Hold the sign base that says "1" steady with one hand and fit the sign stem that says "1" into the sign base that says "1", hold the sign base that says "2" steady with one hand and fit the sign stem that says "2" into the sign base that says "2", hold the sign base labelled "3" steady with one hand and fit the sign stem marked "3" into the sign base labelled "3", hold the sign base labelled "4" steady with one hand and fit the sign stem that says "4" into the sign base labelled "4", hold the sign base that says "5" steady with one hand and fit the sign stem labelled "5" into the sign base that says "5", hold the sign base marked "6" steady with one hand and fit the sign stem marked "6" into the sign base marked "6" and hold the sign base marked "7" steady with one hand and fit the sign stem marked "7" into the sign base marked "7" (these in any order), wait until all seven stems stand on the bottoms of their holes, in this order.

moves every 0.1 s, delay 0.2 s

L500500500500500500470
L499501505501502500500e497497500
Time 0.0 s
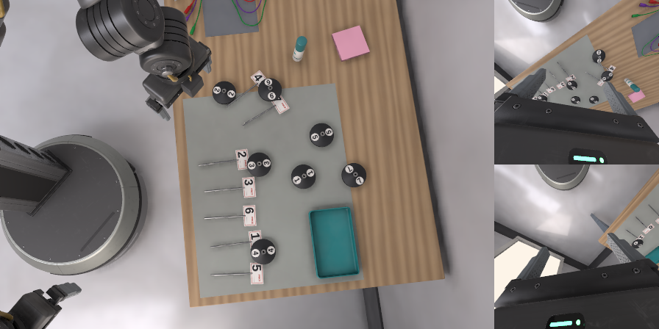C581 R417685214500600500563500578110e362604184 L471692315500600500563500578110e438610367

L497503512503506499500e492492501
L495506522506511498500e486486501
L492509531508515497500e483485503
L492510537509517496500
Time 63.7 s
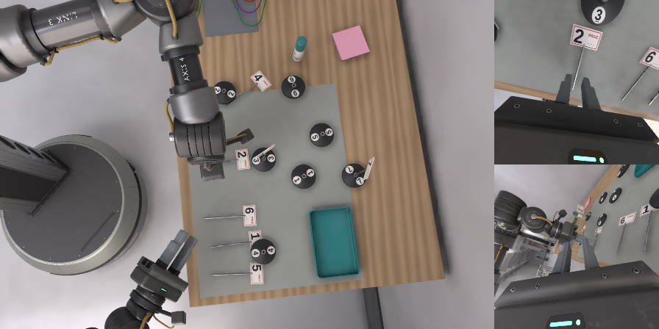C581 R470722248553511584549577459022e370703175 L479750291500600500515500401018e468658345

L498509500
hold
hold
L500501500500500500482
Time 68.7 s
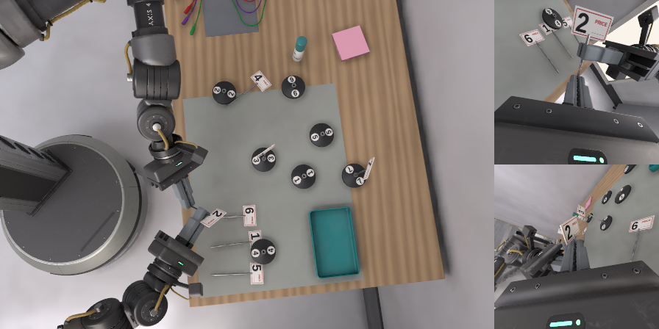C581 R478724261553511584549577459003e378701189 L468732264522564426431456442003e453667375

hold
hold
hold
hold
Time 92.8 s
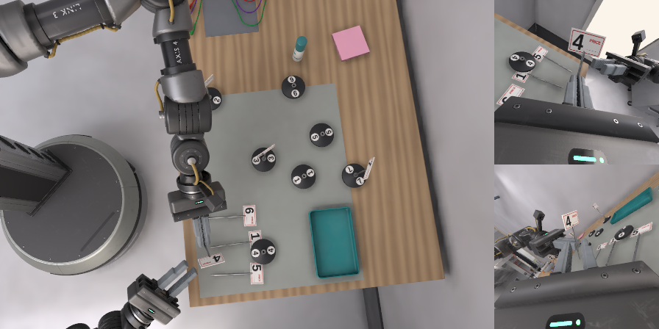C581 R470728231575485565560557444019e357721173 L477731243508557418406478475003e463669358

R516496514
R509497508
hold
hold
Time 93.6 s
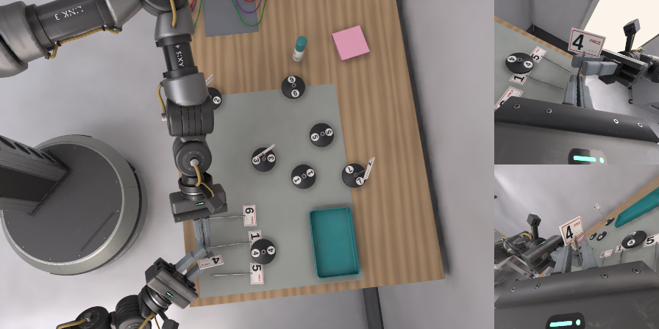C581 R480726240575485565560557444019e366718183 L476733242506556417405479479003e463670357

hold
hold
L500500500501500500519
hold
hold
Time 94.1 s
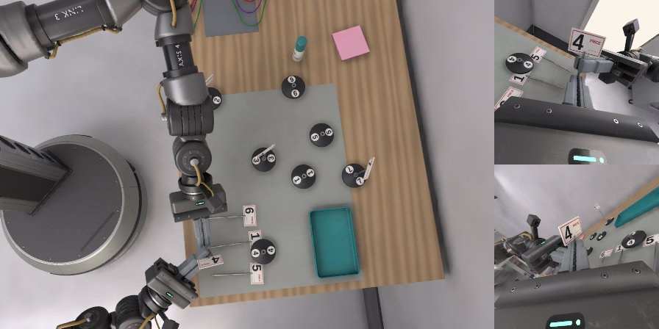C581 R480727240575485565560558444003e366718183 L476733242506555417405479479003e463670358

hold
L499500500
hold
L499497504
L499492512
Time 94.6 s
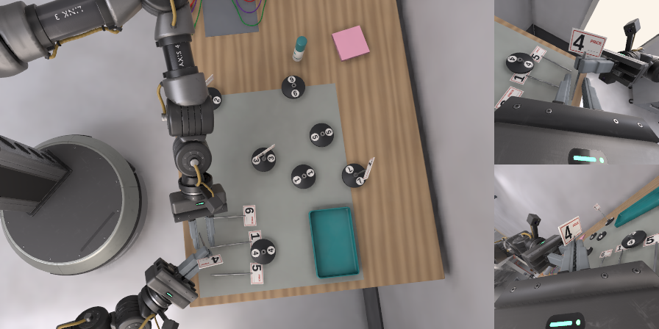C581 R480727240575485565560557444003e366718183 L476733242506556417405479479022e463670357

L503488519500499499500
L511488521500496498500
R500499502499499499500 L523495513501493496500
R499498503496499497500 L536508498503490494500
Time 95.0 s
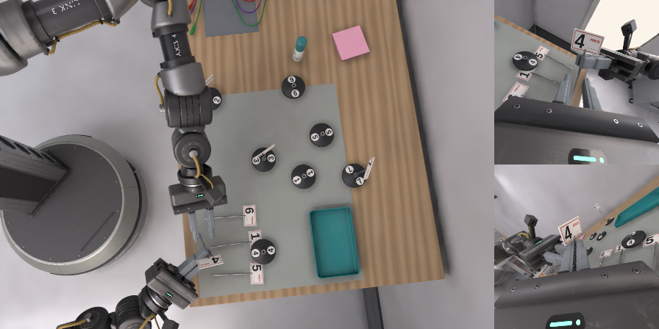C581 R480727240575485565560557444003e366718183 L477730247508556417405480478022e461669361

R499496504491498495500 L545518486504487492540
R498494505487497492500 L548522481504486492540e515507467
R498491508485496490500 L547521482504486492540e514507466
R497491510484496490500 L544521484504487492540e513508464
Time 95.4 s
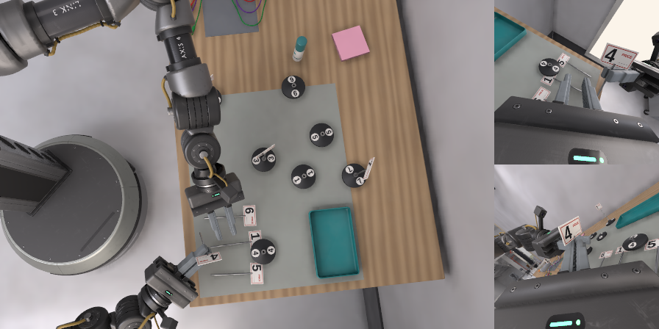C581 R479726241573486567562552442003e366716182 L489732248521557421407487466022e462669360

R497491510484496490500 L534520486503489493540
R496492509484496490500 L522519489501494496527
R496491508484496490500 L511515492500497498500
R497492508484497490500
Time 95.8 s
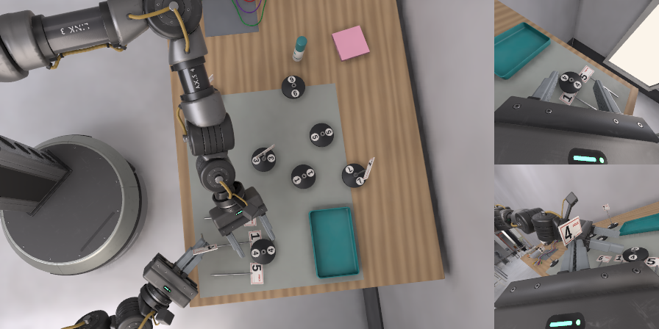C581 R478722245568492573572527436003e369710179 L507742241541558429414499450074e467673347

R498492508486497491500
R498494507489497493500
R498496504493498496500
hold
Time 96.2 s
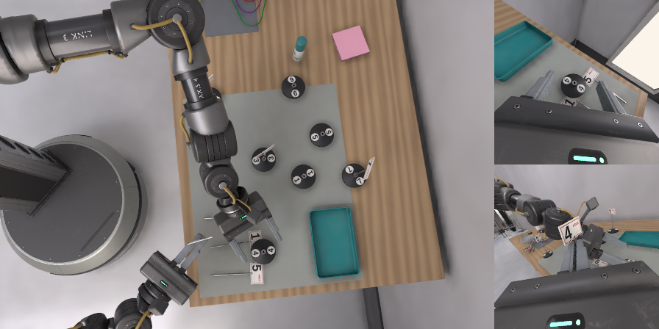C581 R477720247564498577577507436003e372704177 L509744239542557430414500448080e468675343

hold
hold
L502508496500500500496
L504516493
L504520492
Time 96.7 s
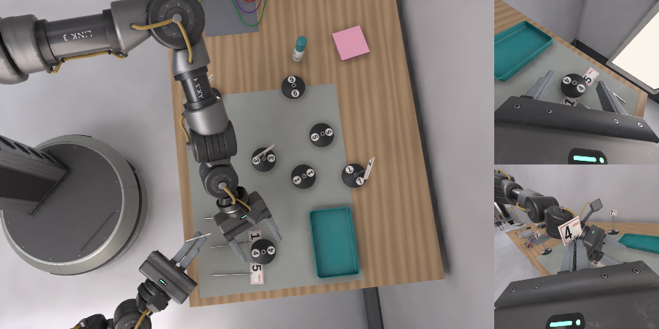C581 R477719248563501578578500437003e372701176 L509745239542557430414500448080e468675343

L503518493
L502513496
L500507498
hold
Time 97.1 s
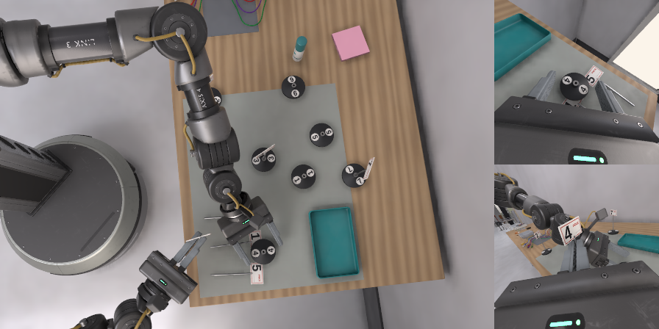C581 R477719248563501578578500437003e372701176 L510751237542557430414500448076e468679339

hold
R500500500 L500500500500500500460
L500500500500500500460
L500500500500500500460
L499500500500500500460
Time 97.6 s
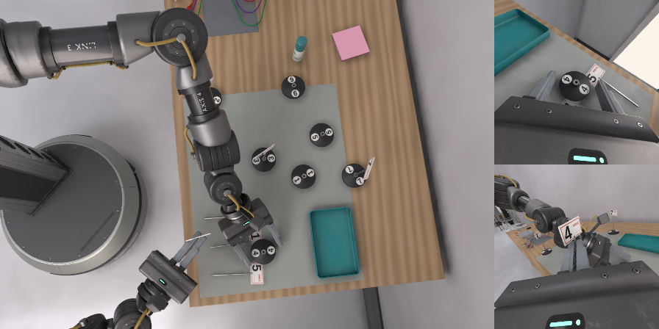C581 R477719248563500578578500437003e372701176 L510753236542557430414500448076e468680338

L499499500500500500460
L499499500500500500490
L500500500500500500490
L500499500500500500490
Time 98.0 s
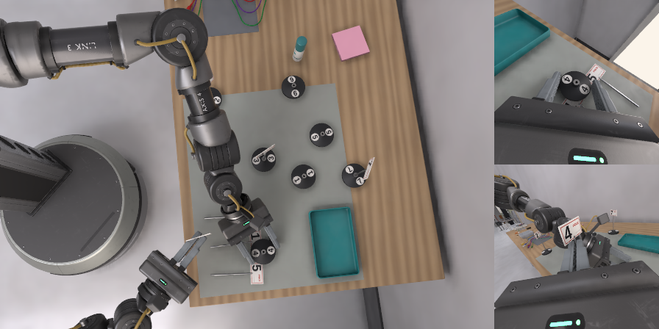C581 R477719248563500578578500437003e372701176 L510753236542557430414500448059e468680338

hold
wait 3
L498490502
L494482505500501500500
L484482516500502500500
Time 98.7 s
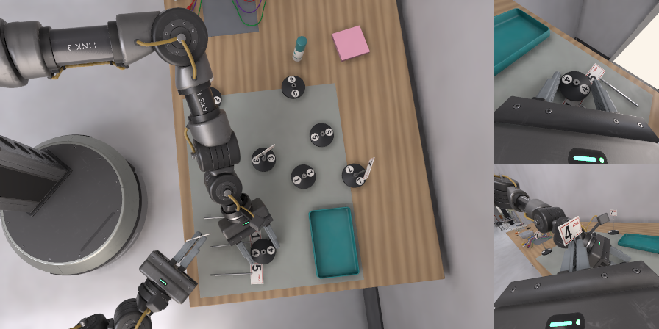C581 R477719248563500578578500437003e372701176 L510753236542558430414500448059e468680338

L471489526500504500500
L464496534500505500500e488493540
L461499536500506500500e486494540
L461500537500506500500e484495539
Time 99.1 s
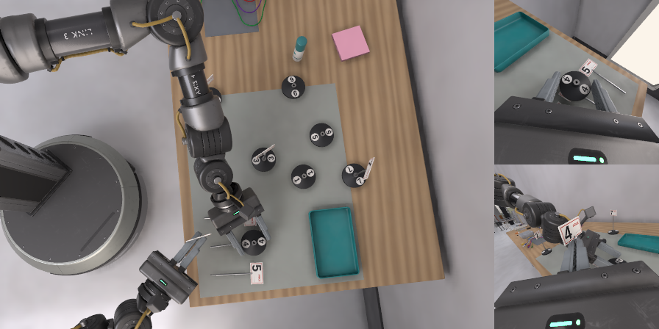C581 R477719248563500578578500437003e372701176 L503747243540558429413500451059e467677346

R499501501 L461501536499505500500e482497539
R497502510 L461500536499505500500
R495505522 L461501537500505500500
R492509536 L463502535500506500500
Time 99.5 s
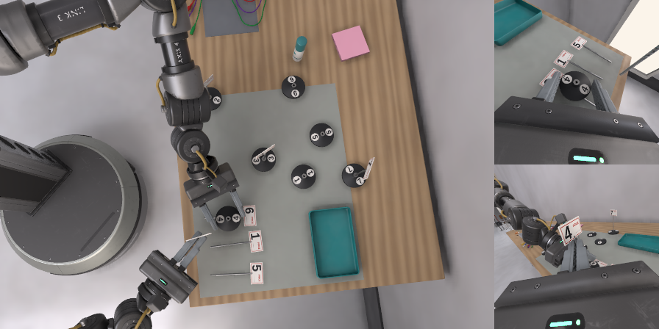C581 R477719248563500578578500437003e372701176 L488748257535558426410500457059e461675362

R491512543 L467505531500505500500
R490514546 L477511521
R491513541 L489515511
R494513530 L497513503
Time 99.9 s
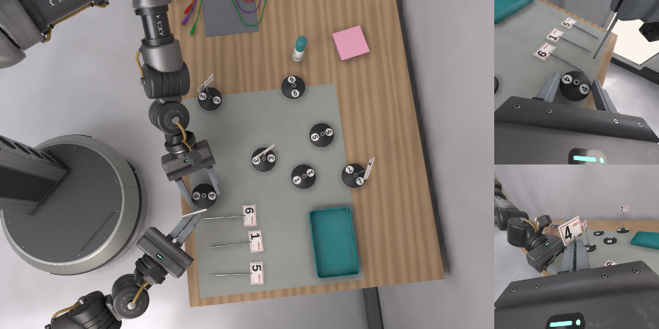C581 R474723263563500578578500437003e373705181 L474749270530558424407500464059e452674375

R498513518 L499508500
R501514509
R501512506500500499500 L499501500
R501509503
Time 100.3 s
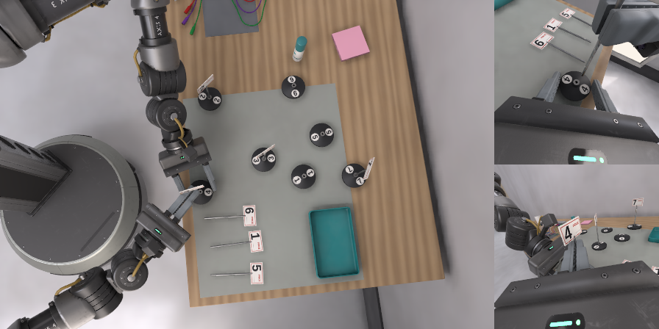C581 R472728273563500578578500437003e374709189 L472753272530557424407500464059e451675376

hold
hold
hold
hold
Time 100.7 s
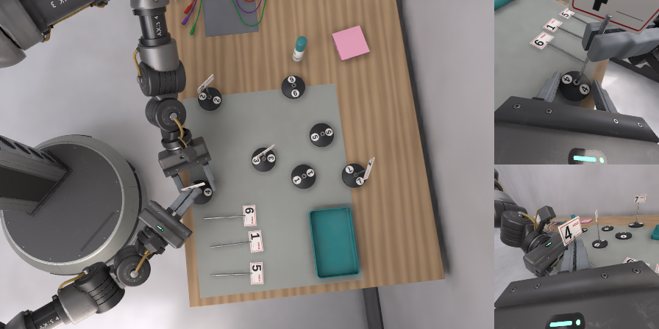C581 R472731275563500578578500437003e374711192 L472753272530557424407501464059e451675376

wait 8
R500501500
R500503500
R500505500
R500506500
R500506500
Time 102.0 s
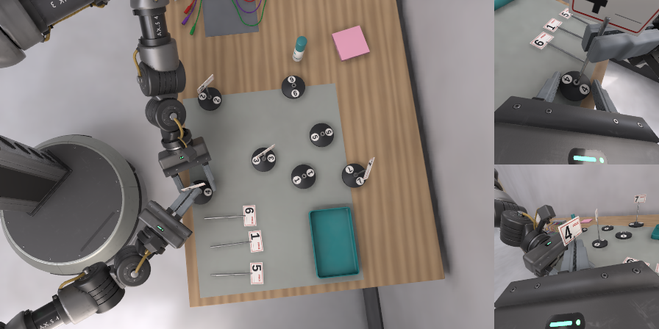C581 R472732275563500578578500437003e374711192 L472753272530557424407501464059e451675376

R500506500
R500505500
R500506500
R500506500
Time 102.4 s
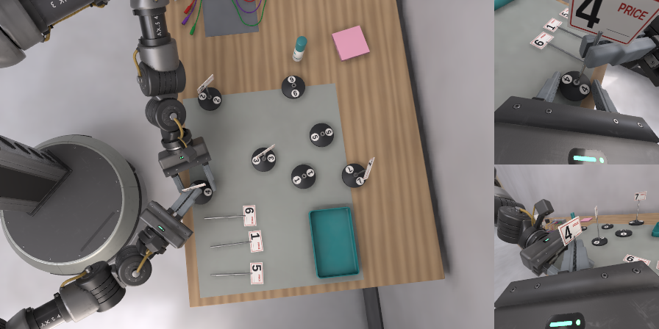C581 R472734275563500578578500437003e374712194 L472753272530557424407501464059e451675376

R500506500
R500506500
hold
hold
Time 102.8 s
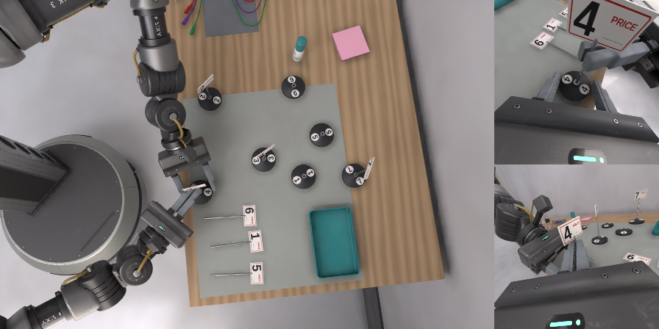C581 R472736275563500578578500437003e373713195 L472753272530558424407501464059e451675376

R500502499
hold
hold
R500500500500500500500
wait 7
R500500500500500500519
hold
hold
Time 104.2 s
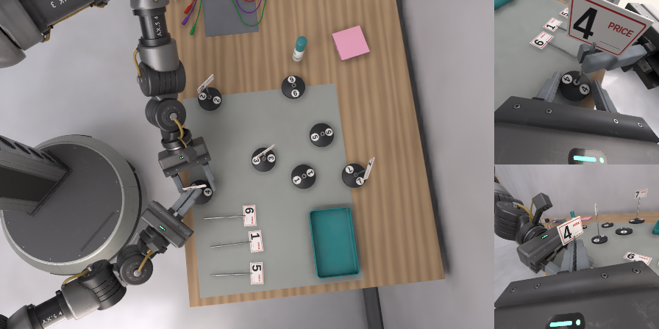C581 R472736275563500578578499437003e373713195 L472753272530558424407501464059e451675376

hold
hold
hold
R498500498
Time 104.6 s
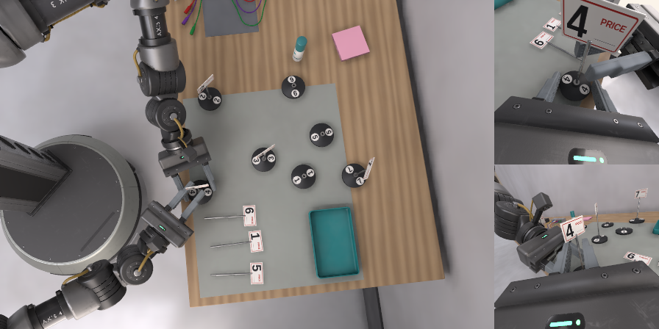C581 R472736275563500578578499437022e373713195 L472753272530558424407500464059e451675376

R491501489500500501500
R484501479
R480498471503501504500
R480495471506501507500 L500498499
R485494477509502511500 L503489498
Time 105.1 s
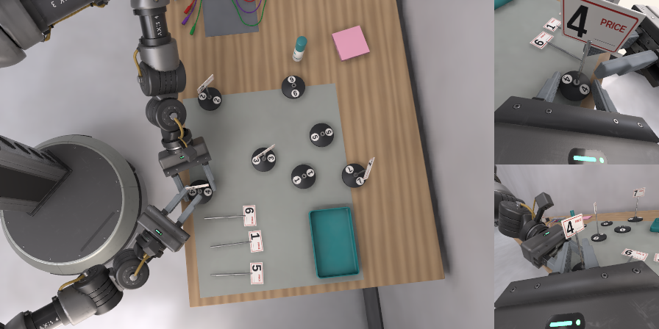C581 R470736271563500578578500437022e371714190 L472753272530557424407500464059e451675376

R490493483511502514500 L510481494
R493492486513502516500 L524483483499498500500
R494491485513503516500 L537491470499496500500
R494491484513503516500 L545497461500495500500
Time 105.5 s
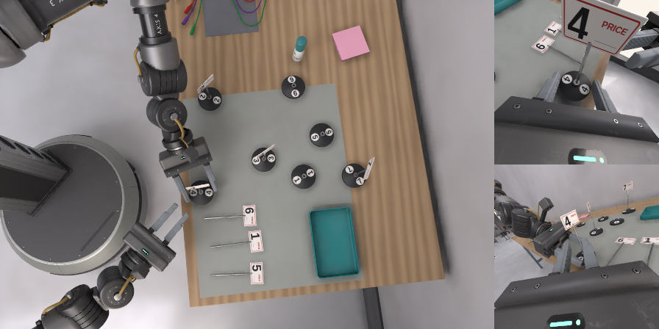C581 R464734262565501576575517436022e365715178 L474750271529558424407500464059e451674377

R494492484513503516500 L547499459500495500500
R494492485513503517500 L547499460500495499500e523502457
R493491486513503516500 L546498461500494499500
R493490486513502516500 L546498461500494499500
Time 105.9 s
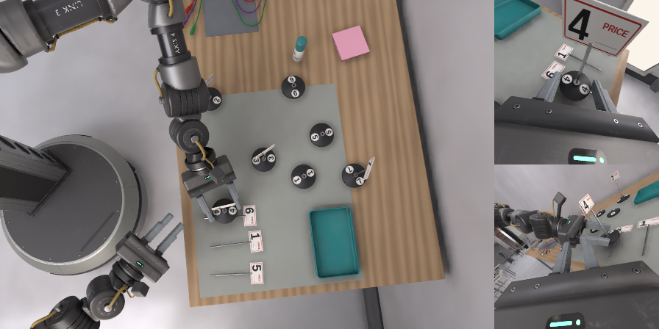C581 R461731255568503574565544438022e360717172 L490748258533558425409499459059e459676364

R493492485513502516500 L546499461500495500500
R494491485513502516500 L544500462500495500500
R494492485513503516500 L538502468500495500500
R493491486513503516500 L525510479
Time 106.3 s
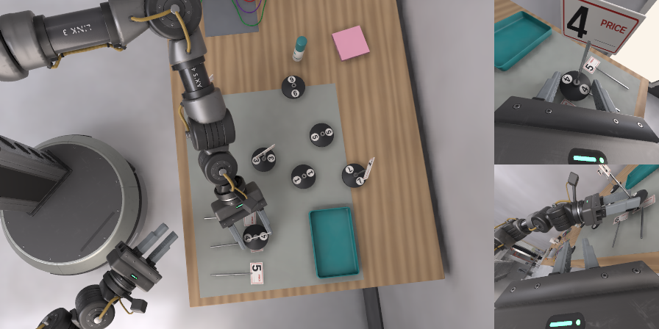C581 R459728250569505572551567446022e356717167 L508748243538557428412500453059e467677347

R493492488512503515500 L513515490e503508478
R495493490509502512500 L504515498e501506489
R497495493506501508500 L501507500e500504496
R498497496503500504500 L500503501
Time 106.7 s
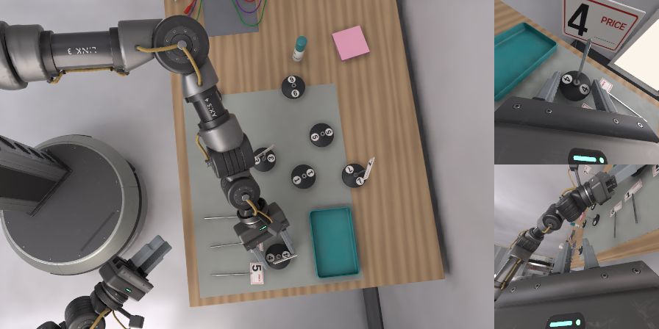C581 R456725244571508570532585458022e353717163 L519752233541558430414499449059e469680334

hold
hold
hold
hold
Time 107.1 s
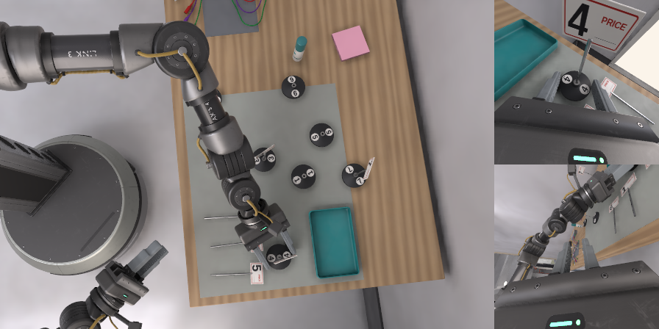C581 R456723242571510570525589462022e352717162 L520753233542557429414500449059e469681332

hold
R500500501
hold
hold
hold
L500500500500500500500
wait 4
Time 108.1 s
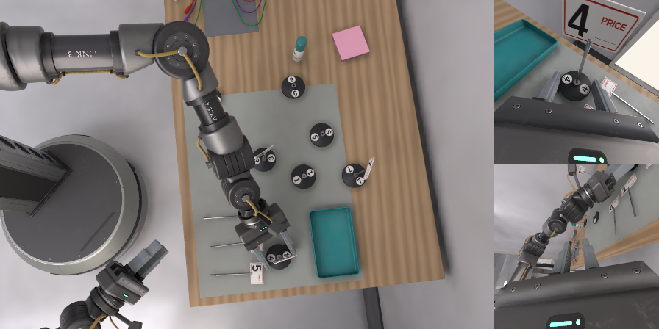C581 R456723243571510570525589462022e352717162 L519753233542557429414500449059e469681333

hold
hold
hold
L500500500500500500517
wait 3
R500500500
L497493503
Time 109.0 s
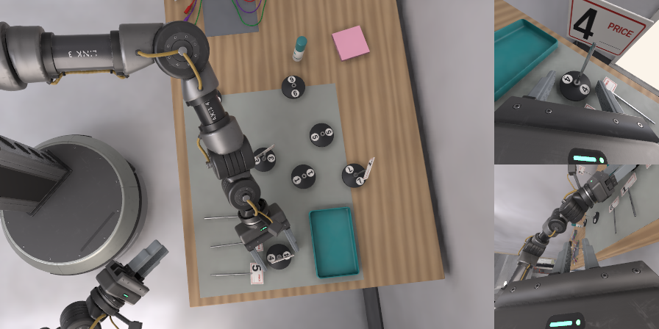C581 R456723243571510570525589462022e352717162 L520753233542557429414500449076e469681333

L494484507500499500500
L491479508501496502500
L488482504503491505500
L487489498504487507500
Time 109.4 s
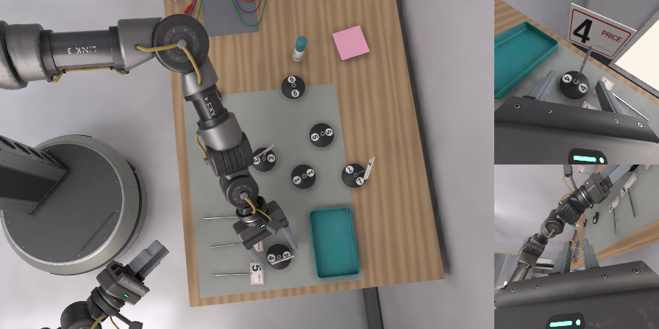C581 R456723243571510570525589462022e352717162 L518750235542557430414500448076e469680335

L486495494504484508500
L486498492505483508500
L486499493505482508500
L486498493505483508500
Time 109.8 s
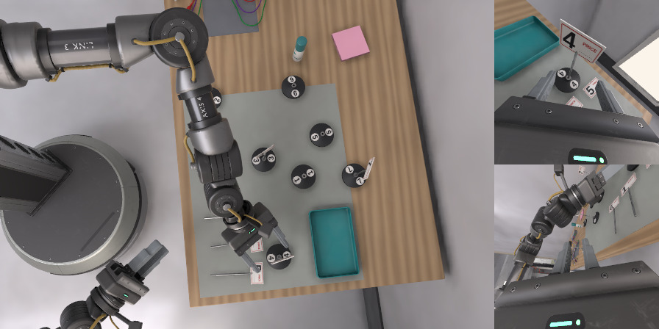C581 R456723243571510570525589462022e352717162 L513746234548564441425495434076e470675334

L486499493505482508500
L486499493505482508500
L485499492505482508500
L485499492505482509500e499491456
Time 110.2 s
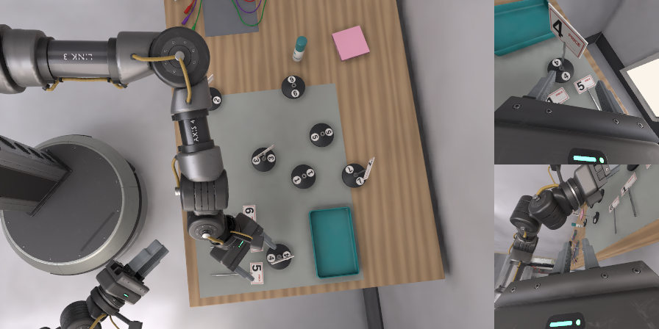C581 R456723243571510570525589462022e352717162 L508746232553573457444492418076e471673324

L485499493505482509460e497490455
L485499493505482509460
L484499493505483508460
L483499492506482509464
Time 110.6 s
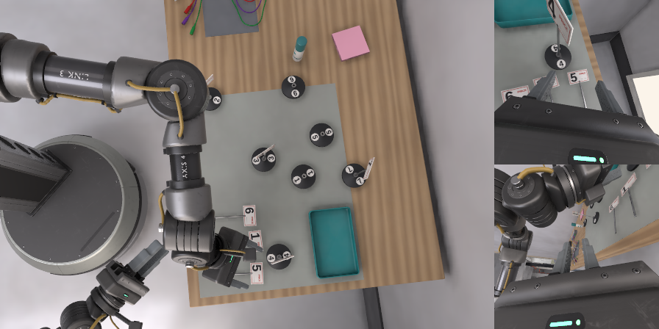C581 R456723243571510570525589462022e352717162 L502745229552581474465492407069e471670308

L483499493506482509500e489486455
L484499493505482508500e488483457
Re500500500 L485499494505483507500e487484462
Re500500500 L487504495504487506500e488491470
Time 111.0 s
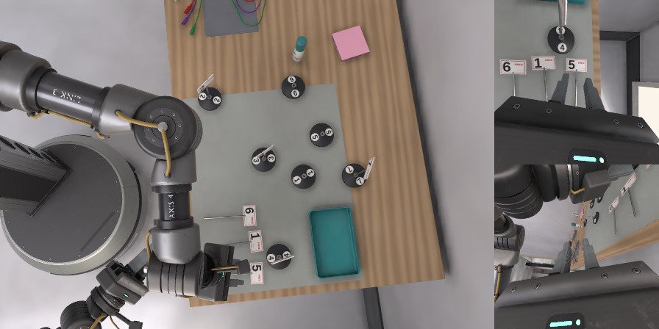C581 R456723243571510570525589462022e352717162 L496745226547588491489496401026e468667291

L491508497502492505500e492495480
L496509499501496502500
hold
hold
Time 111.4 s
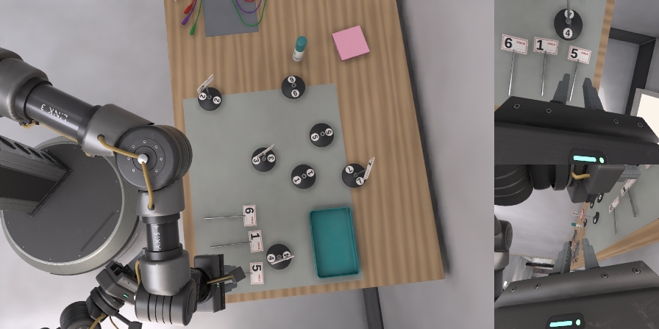C581 R456723243571510570525589462022e352717162 L492746224541591502505500400026e464663280

hold
L499508500500501500494e500501498
L499516501500501500492e499501497
Re499498500 L499520501e498501496
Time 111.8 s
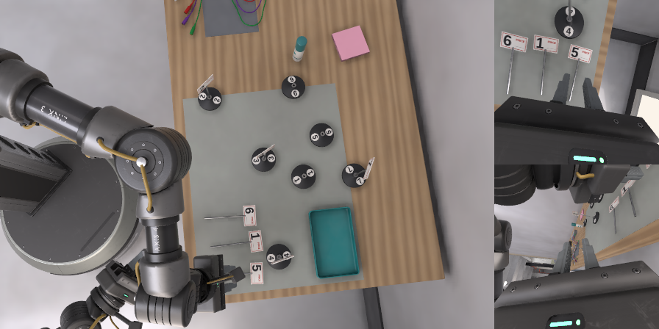C581 R456723243571510570525589462022e352717162 L491747224541591502506500400026e463663278

L500518501500501500500e498501495
L500512500e498499496
L499507500e499501498
L499503500
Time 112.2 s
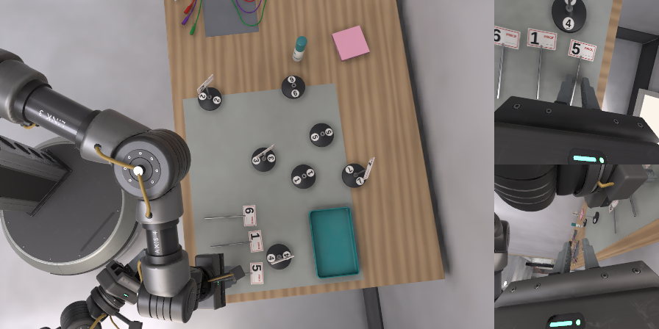C581 R456724243571510570525589462022e352717162 L491754224541591502504500400018e463663277

hold
hold
L500501500500500501482
hold
hold
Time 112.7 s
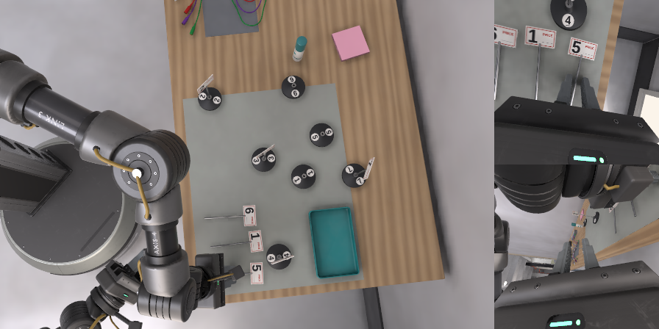C581 R456723243571510570525589462022e352717162 L491755224541591502504500400018e462664276

hold
hold
hold
hold
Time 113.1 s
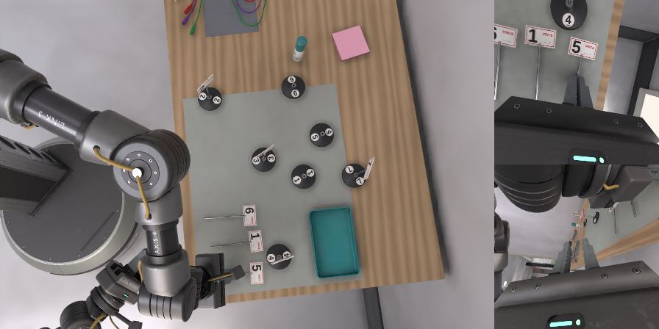C581 R456723243571510570525589462022e352717162 L491756224540592502504500400003e463664276

hold
L500489503
L500478505499501499500
L500474507495505499500
L498481509490510499500
L497486513486513499500
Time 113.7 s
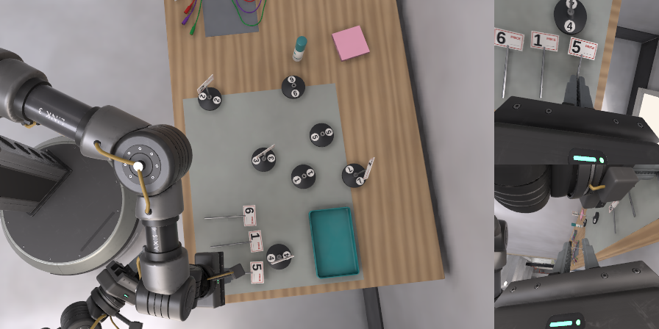C581 R456723242571510570525589462022e352717162 L491750225541591500503499400003e463661278

L496488515484515499500
L496489516484515499500
L495488516485515498500
L495488516485514498500
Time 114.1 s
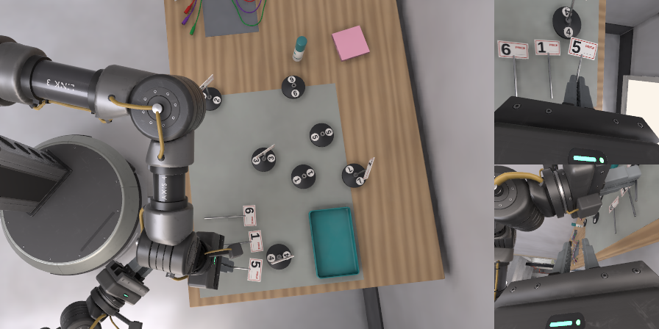C581 R456723243571510570525589462022e352717162 L490745230541588477485481403003e470658298

L494487516485514498500
L495488517485515499500
L495488517484515499500
L495488517484515499500
